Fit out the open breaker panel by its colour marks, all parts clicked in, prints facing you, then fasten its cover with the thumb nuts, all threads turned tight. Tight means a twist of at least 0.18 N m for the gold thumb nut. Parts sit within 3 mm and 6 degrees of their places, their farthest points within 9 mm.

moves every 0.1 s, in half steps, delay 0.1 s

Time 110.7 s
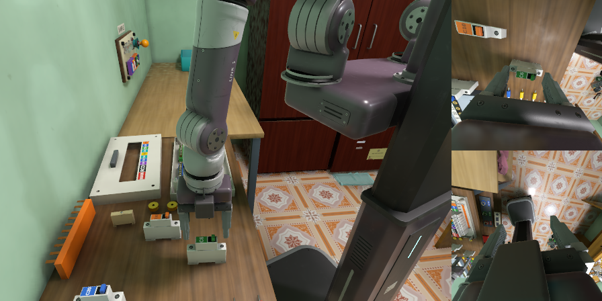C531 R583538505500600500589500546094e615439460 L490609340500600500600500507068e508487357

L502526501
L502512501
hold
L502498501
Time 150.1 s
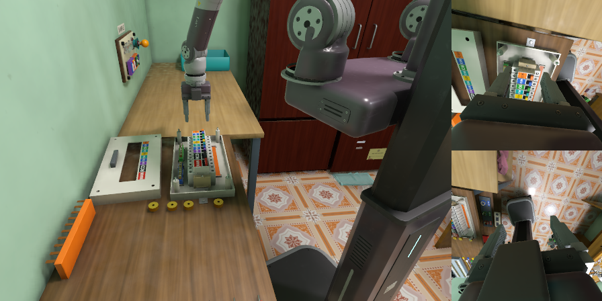C531 R583538505500600499589500546094e615439460 L474596460500600500599500512041e503482432

L457494411
L456498405
L456500401
L456500401500500500500
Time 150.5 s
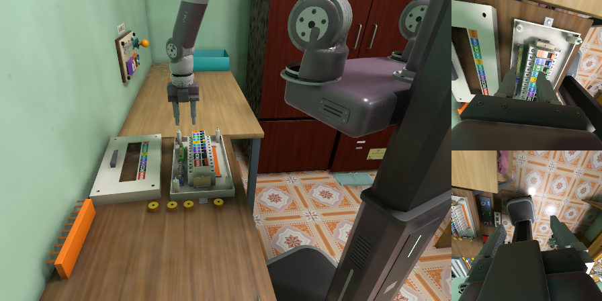C531 R583538505500600500589500546094e615439460 L463595439500600500599500512041e497480421

Re499502502 L456500401e477508440
L455500402
L453500401
L453500401
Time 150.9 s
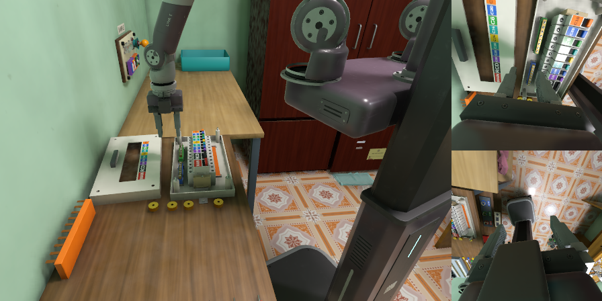C531 R583538505500600500589500546094e615439460 L453595419501600501599499512041e491481408

L454500400
L456498401
L455498402
L455500402
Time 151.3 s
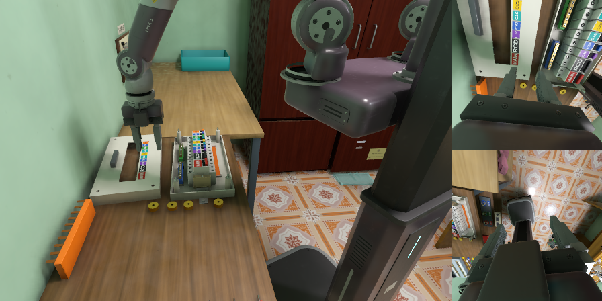C531 R583538505500600500589500546094e615439460 L444595400501600501599499512041e486484396

L455500402
L453498401
L453498401
L453502401498500503500
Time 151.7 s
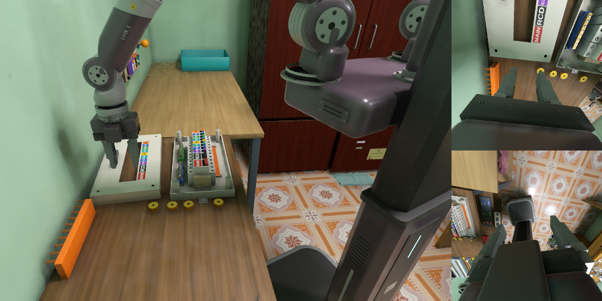C531 R583538505500600500589500546094e615439460 L434595380501600500599499512041e482490385

L450508402498500508500
L449516408498500515500
L451526425497500526500
L454532443495500532500
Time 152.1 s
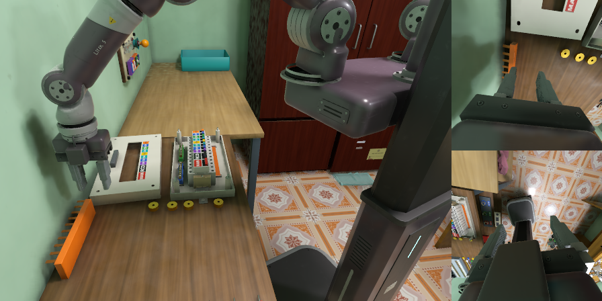C531 R583538505500600500589500546094e615439460 L423598360494600500599506512041e479498375

L467530465494498531500
L479524484494498527500
L490514494497500517500
hold
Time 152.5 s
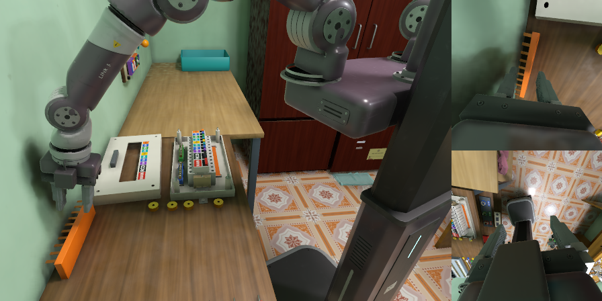C531 R583538505500600500589500546094e615439460 L417604354474597497596526512041e481502372

hold
hold
L498506487
L493516475
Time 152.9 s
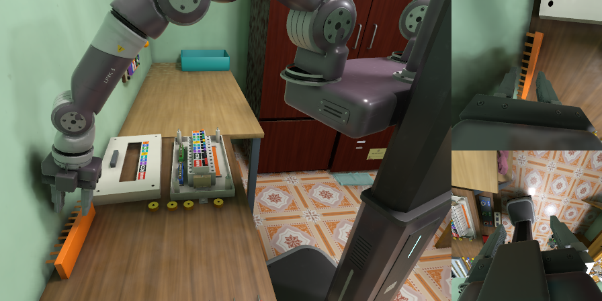C531 R583538505500600500589500546094e615439460 L416605354473596497595527512041e480503372

L494524478
L497528489
L502530497
L503534499
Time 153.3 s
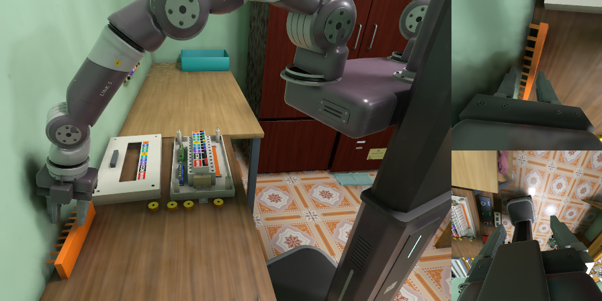C531 R583538505500600500589500546094e615439460 L415610350473596497596527512041e479510370

L500534500
L502526501499500502495
L509510501
L515496502
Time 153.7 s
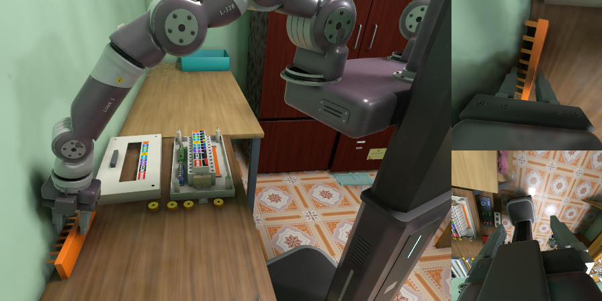C531 R583538505500600500589500546094e615439460 L415617350473596496595528512037e479514370

L515488502
L515486502
hold
L504496500
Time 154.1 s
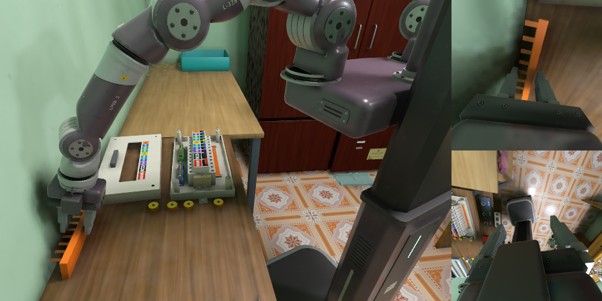C531 R583538505500600500589500546094e615439460 L418615350472596496595528512036e480511370

hold
L502498501500500500463
hold
hold
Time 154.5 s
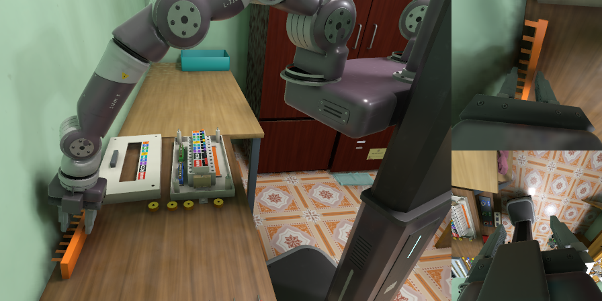C531 R583538505500600500589500546094e615439460 L418615350473596496595528512030e480511370

hold
hold
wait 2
Re502500501 Le489492496
Re501500498 Le481482493
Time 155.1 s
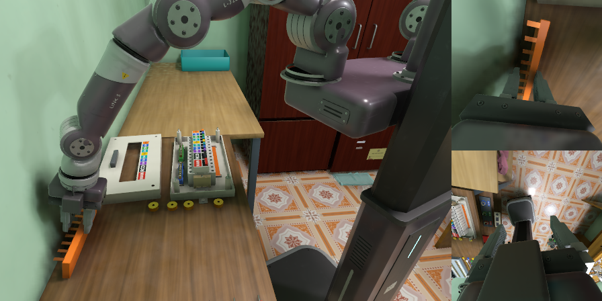C531 R583538505500600500589500546094e615439460 L418615350473596496595528512030e479510369

Re501500498 Le479480492
Re502500501 Le481484493
Re498500499 Le483486493
Re500500500 Le483488493
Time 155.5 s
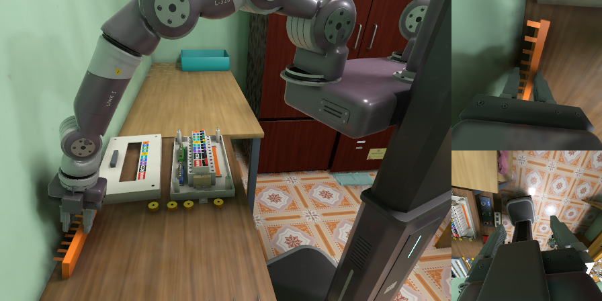C531 R583538505500600500589500546094e615439460 L418615350473596496595528512030e475506368

L503496499
L506482501501500494500
L510462503502500485500
L523440513501500478500
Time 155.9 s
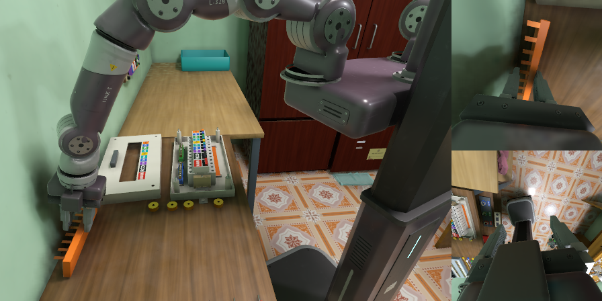C531 R583538505500600500589500546094e615439460 L419612351478597497597523512030e474502368

L539422525503500471500
L552422542505498471500
L563434559505498475500
L572456572503500483500
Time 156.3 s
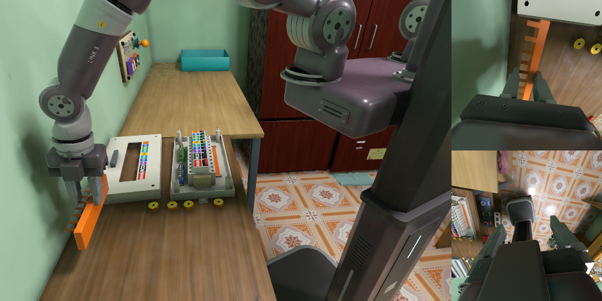C531 R583538505500600500589500546094e615439460 L430596361497600500599503513030e476489373

Re501500498 L574474580501500491500e510440543
L574486584501498494500
L572490583
L572492583501498498500
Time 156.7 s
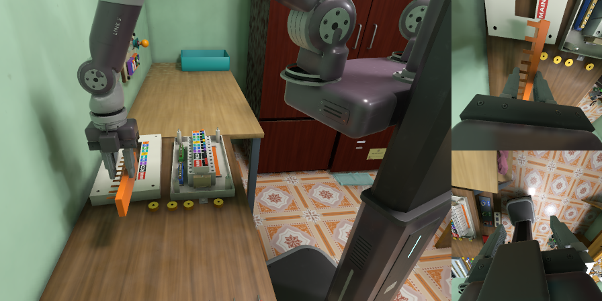C531 R583538505500600500589500546094e615439460 L443594376500600500599500514030e479477383

L574494584
L574494584
L573494581
L573494581501498498500
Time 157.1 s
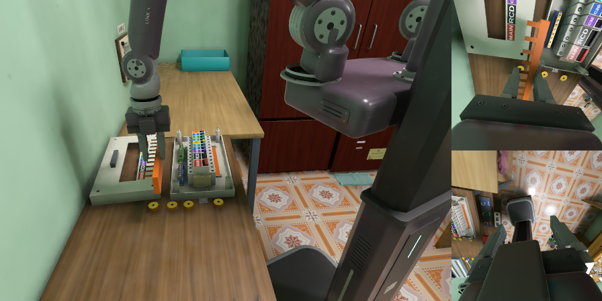C531 R583538505500600500589500546094e615439460 L458593394500600500599500515030e482471394

L572494583
L572492583
L573494581500498500500
L573494581
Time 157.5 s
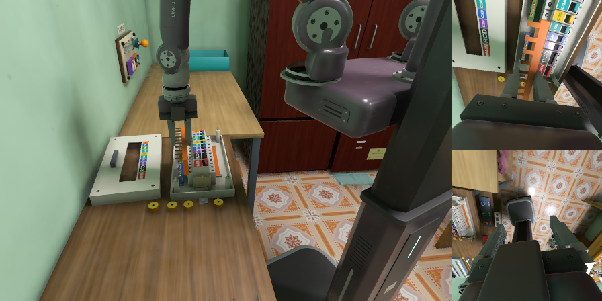C531 R583538505500600500589500546094e615439460 L474592414500600499599500517030e487467409

L572496583
Re500502500 L570504582502498501500e519500587
Re500502500 L570516579499498506500e519512599
L557536565496498511500
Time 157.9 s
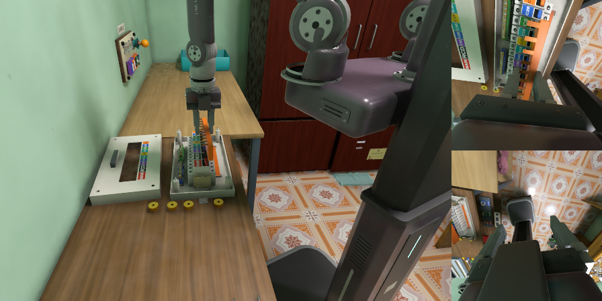C531 R583538505500600500589500546094e615439460 L487594429498600499598502518030e493468427

L541554554495500516500
L525558533497500517500
L511550513498500515500
L503530502499500509500
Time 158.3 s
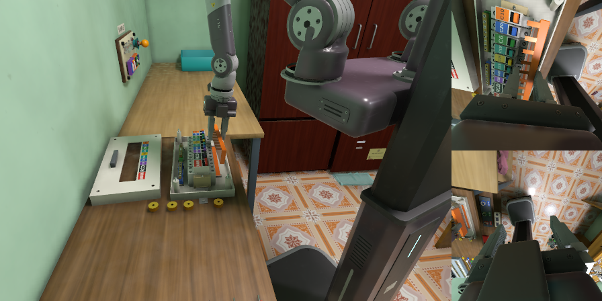C531 R583538505500600500589500546094e615439460 L493606438487599496597514518030e496480443

hold
hold
hold
L502510501
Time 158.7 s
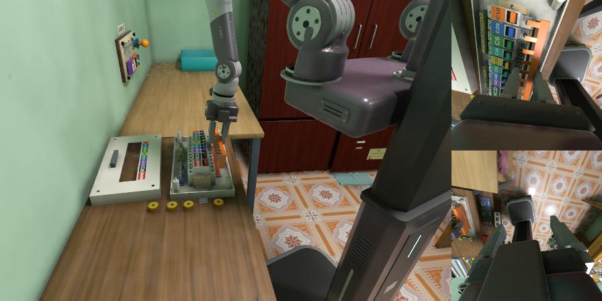C531 R583538505500600500589500546094e615439460 L493607437486599496597515518030e497482444

L499520502499500502500
L497522501
L498516499
L501510498
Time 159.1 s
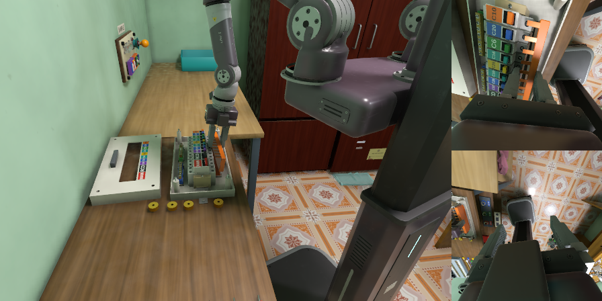C531 R583538505500600500589500546094e615439460 L492612438485599496597516518030e495487446

L503506499
L503504499
L503504499
hold
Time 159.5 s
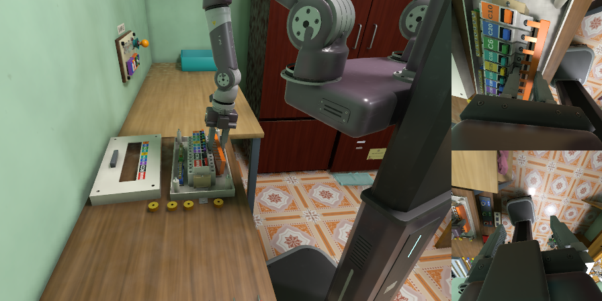C531 R583538505500600500589500546094e615439460 L492614438485599496597515518030e495488446

hold
hold
hold
L500500500500500500510
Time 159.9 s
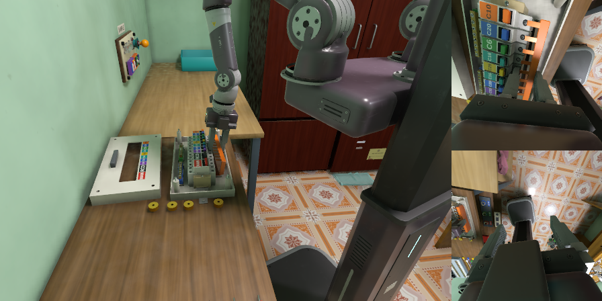C531 R583538505500600500589500546094e615439460 L492614438485599496597515518030e495488446

L500500500500500500508
L501498498
hold
hold
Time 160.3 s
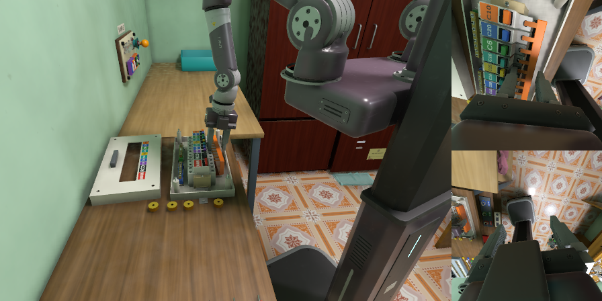C531 R583538505500600500589500546094e615439460 L492614438485599495597515517038e495488446

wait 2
L503490499
L504480498
L505476499
L507476500
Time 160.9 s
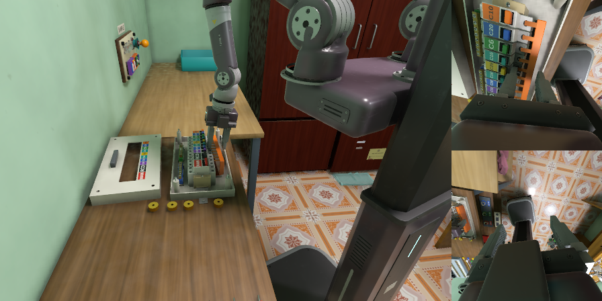C531 R583538505500600500589500546094e615439460 L492611438485599496597515517038e496485446

L511478497
L516480493502502497462
L521492480502504492500
L521502471504504489500
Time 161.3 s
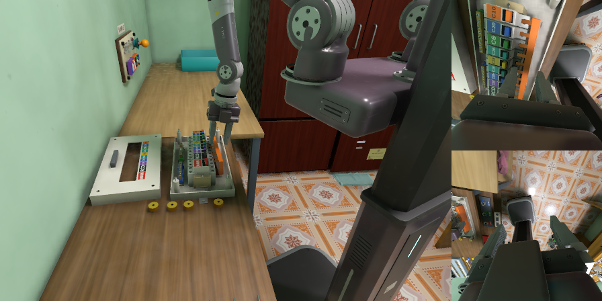C531 R583538505500600500589500546094e615439460 L495607437487599497598514517015e497482444

L524506466504504486500
L524506466504504486500
L521506468503504488500
L519504472502504489500
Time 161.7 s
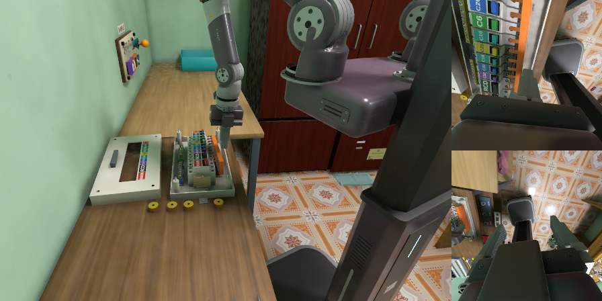C531 R583538505500600500589500546094e615439460 L499609430496600499599504514000e491484437

L513502482501502494500
hold
L503498499
hold
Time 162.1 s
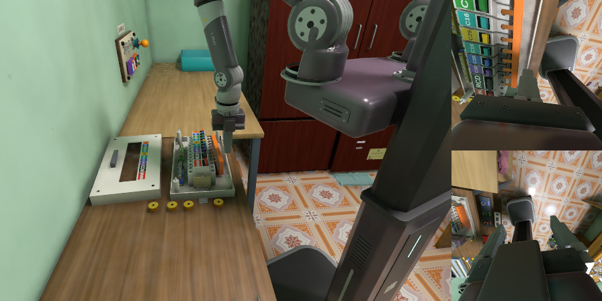C531 R583538505500600500589500546094e615439460 L501610427500600500599500512000e490484435

hold
hold
hold
L499514497
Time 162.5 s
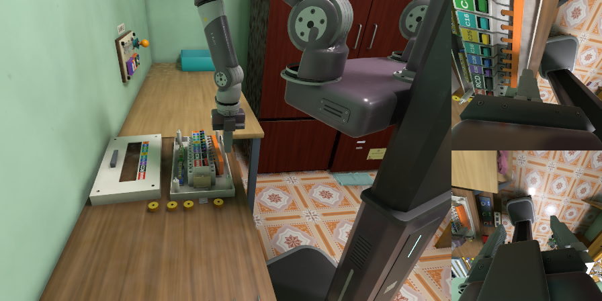C531 R583538505500600500589500546094e615439460 L501609427500600500599500512000e490484435

L497532498
L497538498
L496536500
L492522498
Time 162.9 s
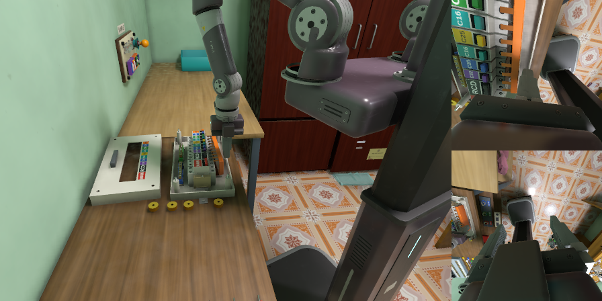C531 R583538505500600500589500546094e615439460 L500616427500600500599500512000e487492436

L488508497
L489500496
L490498497
L492498498
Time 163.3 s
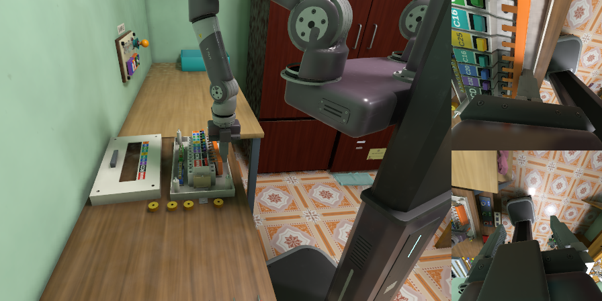C531 R583538505500600500589500546094e615439460 L498618427500600500599500513000e485493434

L494498499
hold
hold
L504498500
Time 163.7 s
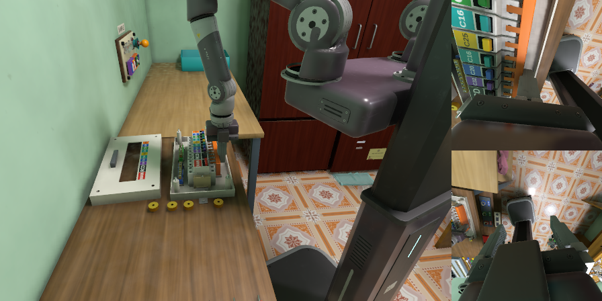C531 R583538505500600500589500546094e615439460 L497618426500600500599500512000e485493434

L511496502
L512484500
L509468501
L505458499
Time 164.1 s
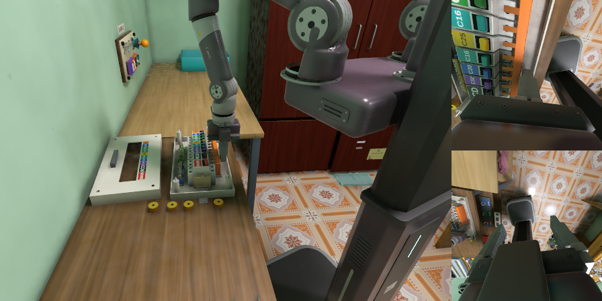C531 R583538505500600500589500546094e615439460 L498616427500600500599500512000e487490435

L502458501
L494472510
L487486523
L477490535
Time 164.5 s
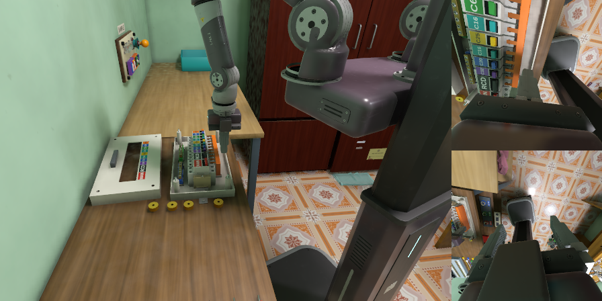C531 R583538505500600500589500546094e615439460 L498609428500600500599500512000e489483435

L476490542
L479492536
L485494526
L492496514
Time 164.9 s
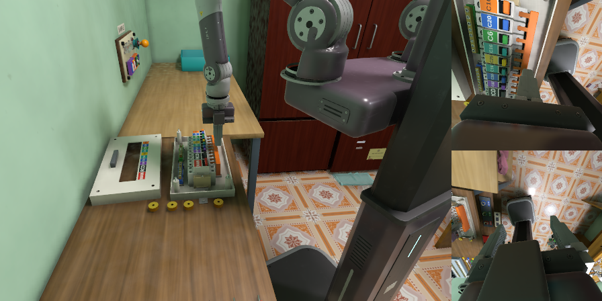C531 R583538505500600500589500546094e615439460 L493608436500600500599500512000e492481437

hold
L501498498
hold
L501500498
L501512498
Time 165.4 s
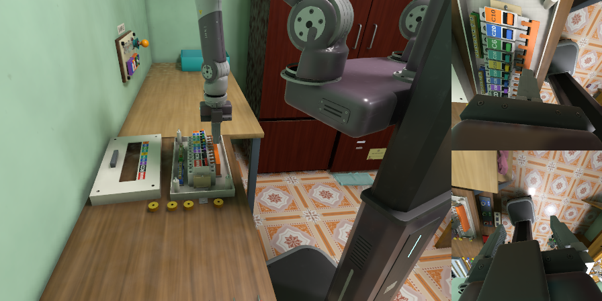C531 R583538505500600500589500546094e615439460 L492607437500600500599500512000e492481438

L501524498
L501526498
L501520498
L502516497
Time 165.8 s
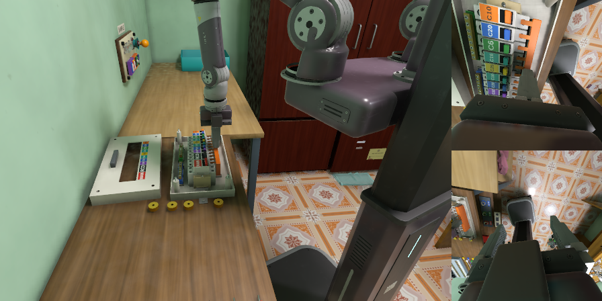C531 R583538505500600500589500546094e615439460 L492612437500600500599500512000e490486439

L504514498
L504520498
L504526498
L502526497499500497500
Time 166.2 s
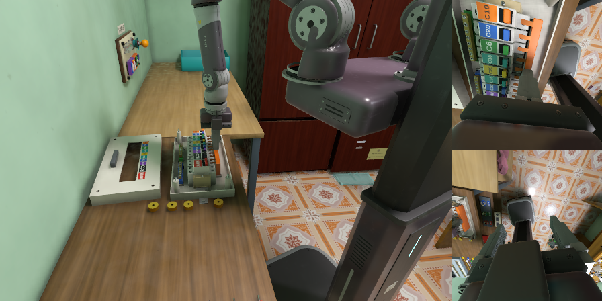C531 R584538505500600500589500546094e615439460 L492613437499600500599501512000e490487439

hold
hold
hold
L501504498
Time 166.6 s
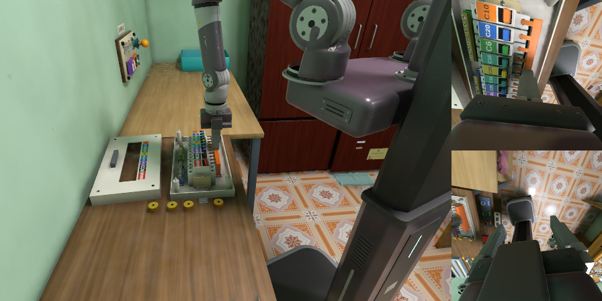C531 R584538505500600500589500546094e615439460 L492613437499600501599501512000e490487439

L501480498
L497448498
L489424496500500500530
L465438489
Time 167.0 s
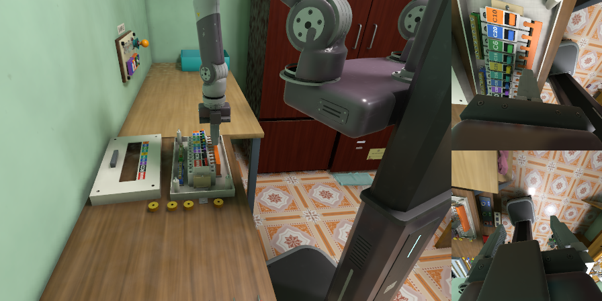C531 R583538505500600500589500546094e615439460 L489603437500600500599500512027e492478435

L435464485500498500500
L411484483
L396492484501498498500
L393494482500496500500
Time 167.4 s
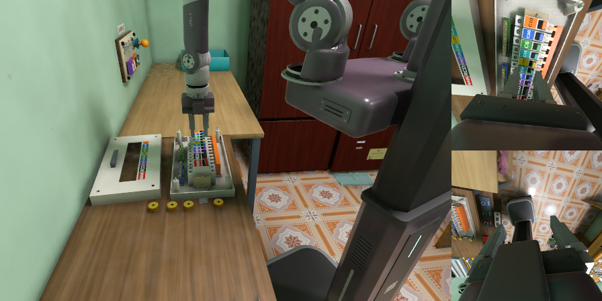C531 R583538505500600500589500546094e615439460 L473599434501600500599499514030e487475426

L395492478
L396492479499498502500
L396492479499498502500
L394494480499496502500
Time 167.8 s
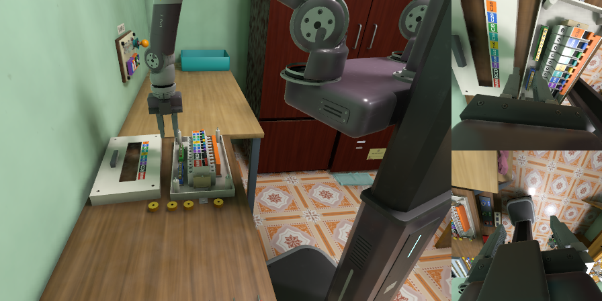C531 R583538505500600500589500546094e615439460 L450598430501600500599499516030e480479419

L394494480
L394498480501498503500
L396502479500496504500
L400512481498496508500
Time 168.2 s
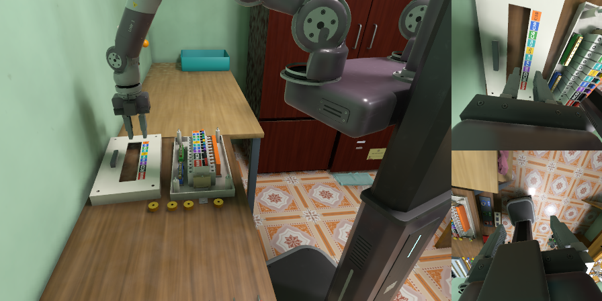C531 R583538505500600500589500546094e615439460 L427598425501600500598499518030e473490413

L411524483498498511500
L437534489499498513500
L465534493499500513500
L488522497
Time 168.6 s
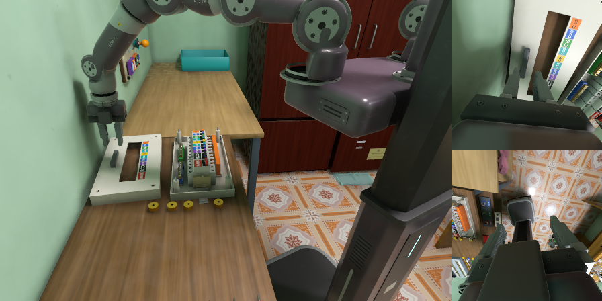C531 R583538505500600500589500546094e615439460 L413604423494600499598506519030e469503411

L500506500500500504500
hold
hold
hold
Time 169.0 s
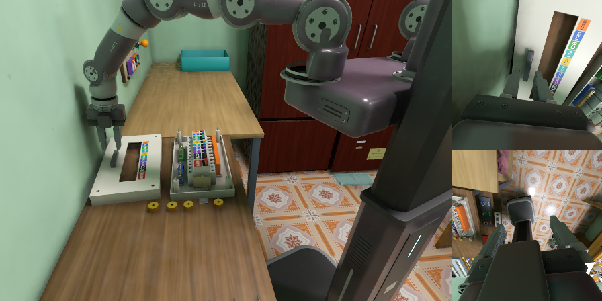C531 R583538505500600500589500546094e615439460 L412605423492600499598508519030e469504412

hold
L503510499
L502524501
L502536501
L503538499
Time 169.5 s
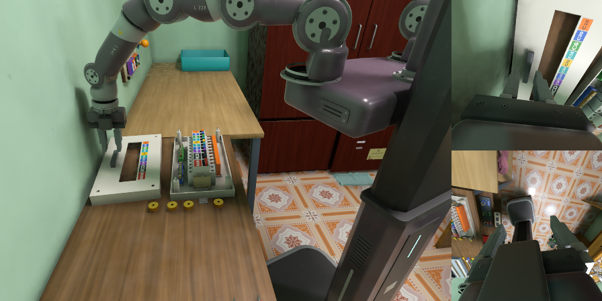C531 R583538505500600500589500546094e615439460 L412609423492600499598508519030e469509412

L503534499
L503524499
L503512499
hold
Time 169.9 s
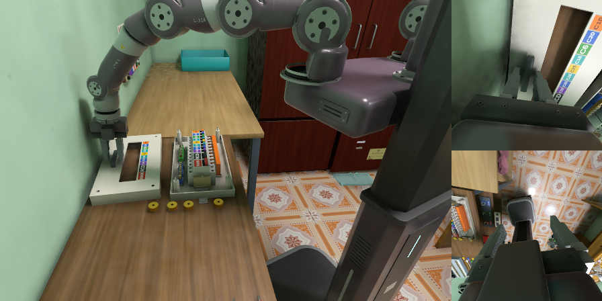C531 R583538505500600500589500546094e615439460 L412616423492600499598508519030e469514412

hold
L503498499500500500470
hold
hold
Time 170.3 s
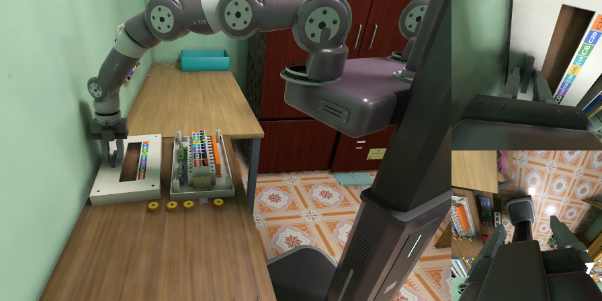C531 R583538505500600500589500546094e615439460 L412616423492600499598508519014e469515412

hold
hold
hold
L503476499500500500500
L507454500500500500500
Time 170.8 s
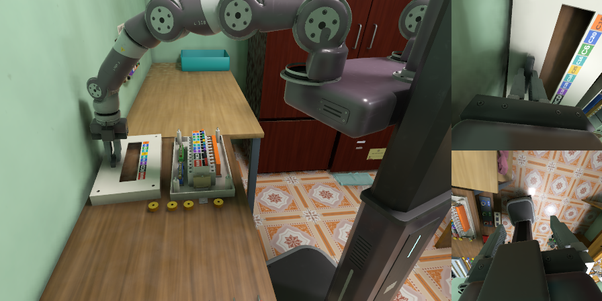C531 R583538505500600500589500546094e615439460 L413616423494600499598507519014e469514412

L518428501500500496500
L533410503501500491500
L553406505501502491500
L574420508501502491500
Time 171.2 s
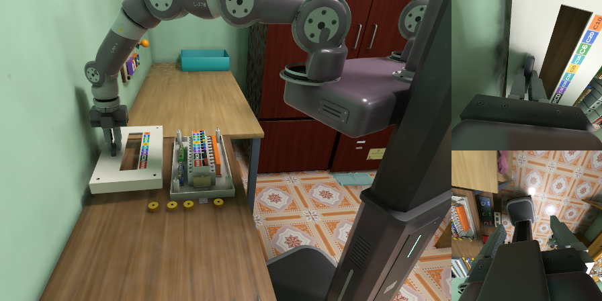C531 R583538505500600500589500546094e615439460 L417601423496600500598504519013e471495412

L592442509501502491500
L602460511501504494500
L607476511
L609486512499504497500
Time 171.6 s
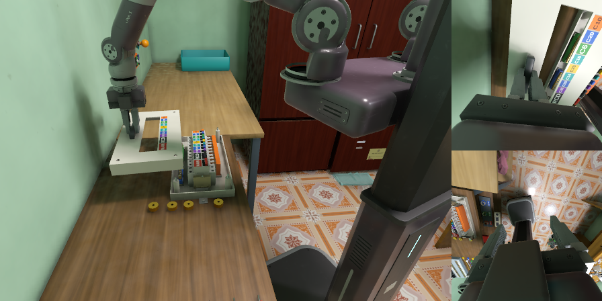C531 R583538505500600500589500546094e615439460 L436591425499600500599501517013e479478414

L609494512499506497500
L607504511
L596522509499504497500
L579538507
